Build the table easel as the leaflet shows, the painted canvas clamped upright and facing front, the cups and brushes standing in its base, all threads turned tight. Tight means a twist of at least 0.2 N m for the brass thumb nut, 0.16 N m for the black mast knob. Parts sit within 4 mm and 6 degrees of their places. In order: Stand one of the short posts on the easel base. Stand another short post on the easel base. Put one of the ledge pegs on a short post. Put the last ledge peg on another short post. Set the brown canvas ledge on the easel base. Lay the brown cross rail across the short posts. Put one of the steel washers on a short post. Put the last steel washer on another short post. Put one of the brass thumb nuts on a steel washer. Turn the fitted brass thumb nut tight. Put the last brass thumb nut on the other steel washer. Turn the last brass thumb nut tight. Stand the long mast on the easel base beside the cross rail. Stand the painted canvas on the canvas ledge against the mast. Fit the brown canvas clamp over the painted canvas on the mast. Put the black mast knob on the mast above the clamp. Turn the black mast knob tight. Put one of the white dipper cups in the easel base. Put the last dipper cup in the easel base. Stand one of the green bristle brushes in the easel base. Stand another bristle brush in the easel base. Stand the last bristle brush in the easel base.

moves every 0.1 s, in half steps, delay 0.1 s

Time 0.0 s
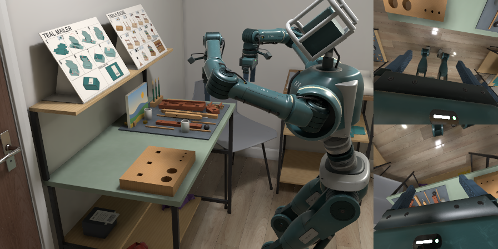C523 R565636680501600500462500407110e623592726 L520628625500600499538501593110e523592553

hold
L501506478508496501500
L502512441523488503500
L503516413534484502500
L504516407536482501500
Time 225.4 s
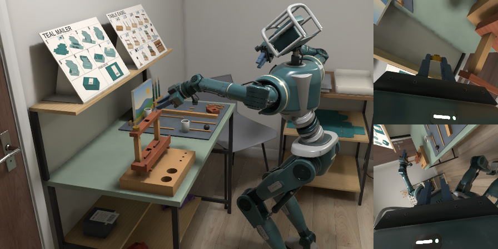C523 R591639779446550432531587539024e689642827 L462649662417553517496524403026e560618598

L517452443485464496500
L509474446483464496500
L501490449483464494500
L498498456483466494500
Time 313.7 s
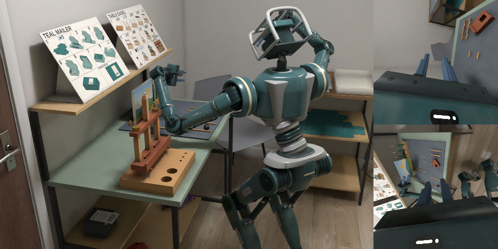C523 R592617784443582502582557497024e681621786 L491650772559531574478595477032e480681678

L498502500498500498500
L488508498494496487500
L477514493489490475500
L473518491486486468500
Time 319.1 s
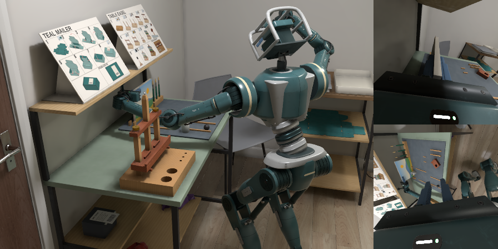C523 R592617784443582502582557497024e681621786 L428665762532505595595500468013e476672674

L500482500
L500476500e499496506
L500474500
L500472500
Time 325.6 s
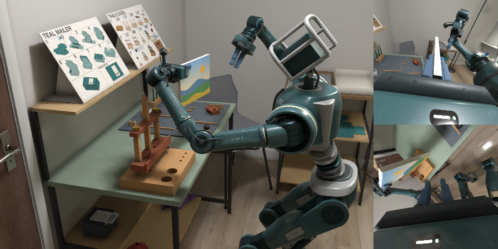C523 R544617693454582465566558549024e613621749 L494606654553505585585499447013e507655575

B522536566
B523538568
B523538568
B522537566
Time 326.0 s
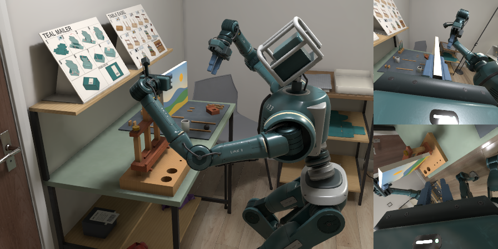C523 R517617667461582457555557560024e574621734 L475606619536505593593499464013e503655544

B521534562
B520530556
B517526549
B514521540
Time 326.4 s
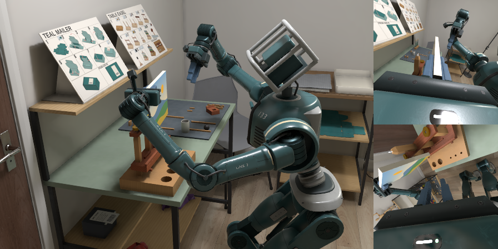C523 R496617636470582451544557569024e540621714 L463606582518505598598499482013e505655513

B510516529
B506509517
hold
hold
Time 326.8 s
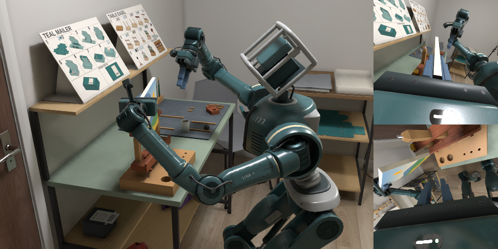C523 R488617620475582449537557573024e524621701 L460606563509505599600499491013e508655499

hold
hold
hold
hold
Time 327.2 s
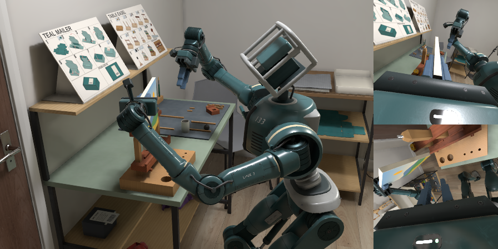C523 R488617621475582448537557573024e524621702 L461606563509505599600499491013e508655499

L500524530502504500500
L498548561502510500500
L500560577502514498500
L503556572500514498500
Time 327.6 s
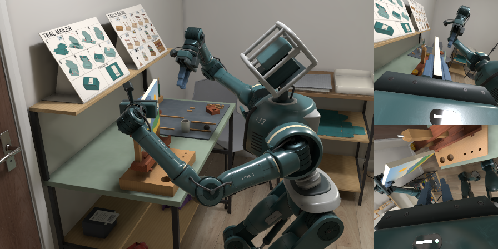C523 R488617621475582449537557573024e524621702 L461611569513505599599499488013e508658502

L509556571500514498500
L513556571502514498500
L516558573502514498500
L513556567502514498500
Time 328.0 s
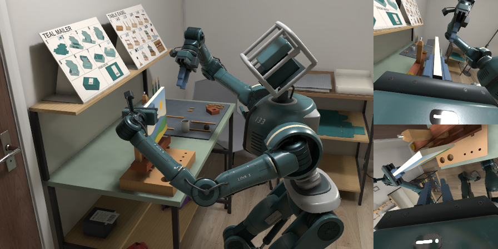C523 R488617621475582448537557573024e524621702 L462623585523504597597498477013e507665510

L501544552
L490526534500506500500
L486514518
L489506509
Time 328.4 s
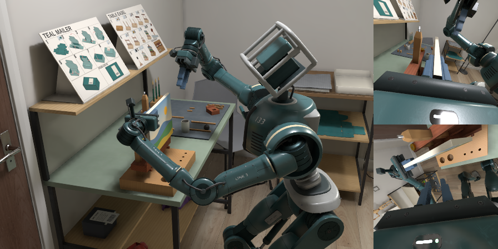C523 R488617621475582449537557573024e524621702 L463632596530504595595497470013e506668518

L495502505
L498500502
hold
hold
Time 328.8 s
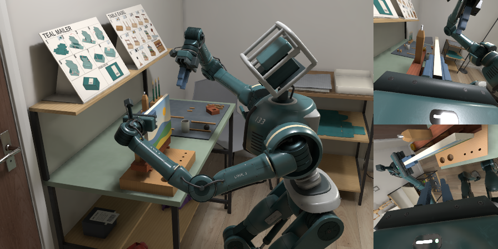C523 R488617621475582448537557573024e524621702 L462633598531504595595497469013e505667519

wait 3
L498500502
L495500505
L491498505
L491498505500500498500
L491500507
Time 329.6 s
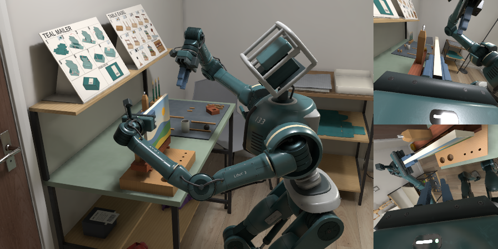C523 R488617621475582448537557573024e524621702 L461633598531504595595497469013e505666520

L491500507
L491498505
L491498505500498498500
L489500506
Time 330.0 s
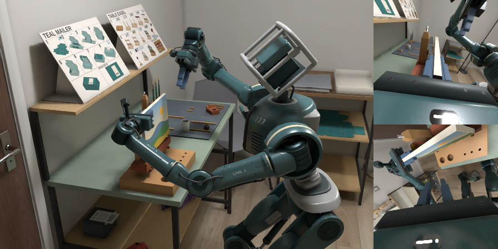C523 R488617621475582448537557573024e524621702 L459633600531504595595496469013e504664522

L491500507
L493500505
L495502505
L494506503
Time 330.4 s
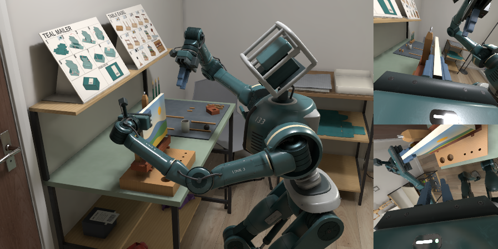C523 R488617621475582448537557573024e524621702 L457634601530504595595495470013e504662524

L496510501
L498510500
L500510500
L500510500
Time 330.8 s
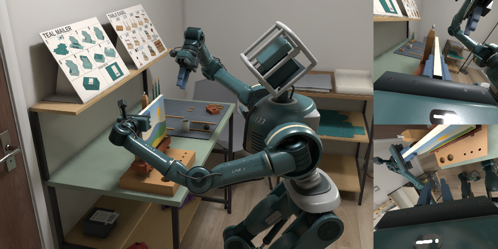C523 R488617621475582448537557573024e524621702 L456635601530504595595495470013e504663524

L498512500
L498512500
L498510500500500498500
L500510500
